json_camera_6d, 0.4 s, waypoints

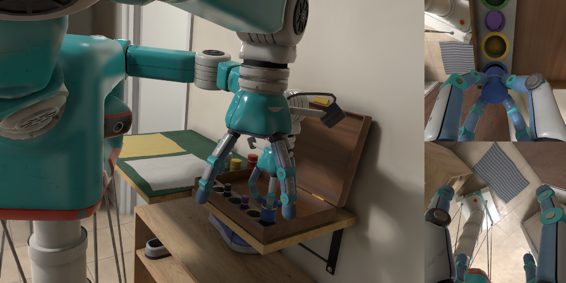R 50 58 475, -9 96 28, -84 8 -54, 126, tips 0 -73 123, 72 0 123, 0 72 123, -72 0 123. L 128 130 800, -10 95 31, 22 -29 93, 28, tips 0 20 122, 22 0 123, 0 -21 122, -20 0 123. Base. Camera 427, 8 -95 -29
{"right": {"position": [0.050, 0.058, 0.475], "rotation": [0.537, 0.280, -0.796, -0.839, 0.081, -0.538], "gripper": 0.126, "thumb": [0.000, -0.073, 0.123], "index": [0.072, 0.000, 0.123], "middle": [0.000, 0.072, 0.123], "ring": [-0.072, 0.000, 0.123]}, "left": {"position": [0.128, 0.130, 0.800], "rotation": [-0.972, -0.158, 0.176, 0.215, -0.286, 0.934], "gripper": 0.028, "thumb": [0.000, 0.020, 0.122], "index": [0.022, 0.000, 0.123], "middle": [0.000, -0.021, 0.122], "ring": [-0.020, 0.000, 0.123]}, "base": [0.000, 0.000, 0.000]}

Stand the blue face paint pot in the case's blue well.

{"right": {"position": [0.049, 0.058, 0.475], "rotation": [0.537, 0.280, -0.796, -0.839, 0.081, -0.537], "gripper": 0.126, "thumb": [0.000, -0.073, 0.123], "index": [0.072, 0.000, 0.123], "middle": [0.000, 0.072, 0.123], "ring": [-0.072, 0.000, 0.123]}, "left": {"position": [0.128, 0.134, 0.801], "rotation": [-0.972, -0.158, 0.176, 0.215, -0.286, 0.934], "gripper": 0.014, "thumb": [0.000, 0.011, 0.118], "index": [0.008, 0.001, 0.117], "middle": [0.000, -0.007, 0.116], "ring": [-0.007, 0.001, 0.117]}, "base": [0.000, 0.000, 0.000]}
